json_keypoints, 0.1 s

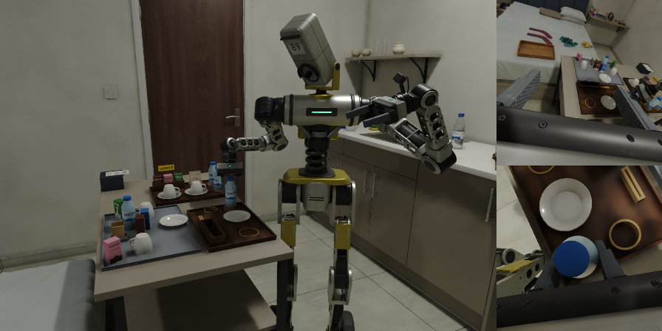R 116 -366 92, 50 12 -86, 24 -97 1, 47. L 426 84 446, 24 -93 -29, -96 -27 7, 110. Base. Camera 1488 -104 587, -96 -13 -26, -13 99 -1
{"right": {"points": [56.1, -380.3, 194.6, 107.7, -333.3, 91.4, 124.0, -398.5, 91.7]}, "left": {"points": [397.6, 195.1, 481.0, 363.8, 66.4, 450.7, 488.6, 101.5, 441.0]}, "base": [0.0, 0.0, 0.000]}

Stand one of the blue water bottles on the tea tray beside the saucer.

{"right": {"points": [55.6, -380.5, 186.4, 107.5, -335.0, 83.1, 123.1, -397.5, 83.5]}, "left": {"points": [397.6, 195.0, 480.8, 363.8, 66.3, 450.6, 488.5, 101.4, 440.9]}}
